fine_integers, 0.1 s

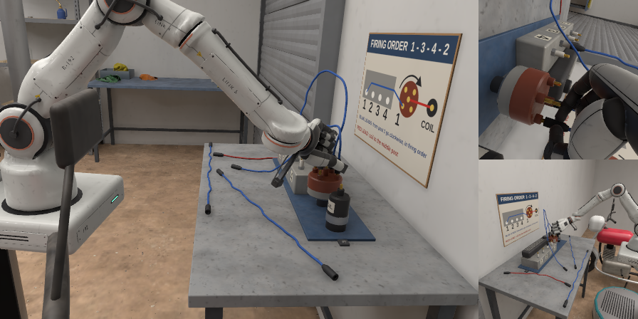R 786 219 139, 85 27 -45, -30 95 -1, 0, tips 26 50 154, 26 80 156, 9 64 88, -14 61 79, -31 59 72. Base. Camera 582 -747 474, -7 94 -33, 99 9 4
78644,21883,13935,-3178,20126,1868,40,2568,5032,15426,2588,7960,15624,882,6445,8829,-1445,6135,7914,-3140,5931,7181,0,0,0

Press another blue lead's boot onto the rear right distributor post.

78629,21775,13166,-3053,20191,1967,0,2915,6880,14524,2989,6259,14623,883,6444,8840,-1435,6149,7872,-3071,5929,7197,9,-14,-1
